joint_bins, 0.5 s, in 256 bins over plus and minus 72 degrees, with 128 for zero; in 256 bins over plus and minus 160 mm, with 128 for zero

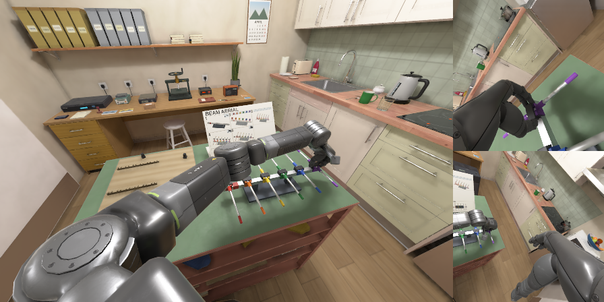R joints 130 28 -72 81 -92 109 -127, 443 -132 520, 0 0 -100, 100 0 0, 96, tips 15 -12 123, 21 106 124, 4 106 125, -13 107 122, -28 104 102. L joints 80 7 -68 44 58 -57 -6, 705 54 98, 14 18 -97, -79 61 -1, 29, tips 14 -24 124, 24 -67 125, 7 -68 124, -10 -43 56, -22 -42 51. Torso joints 312. Base. Head 38 36. Camera 74 53 557, 62 50 -61, 62 -79 -2

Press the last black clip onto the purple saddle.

128 128 128 128 128 128 128 255 128 128 128 128 128 128 128 128 128 128 128 128 128 128 128 128 128 128 127 128 128 127 37 128 131 131 128 126 129 128 126 129 128 128 128 128 128 128 128 128 128 128 128 128
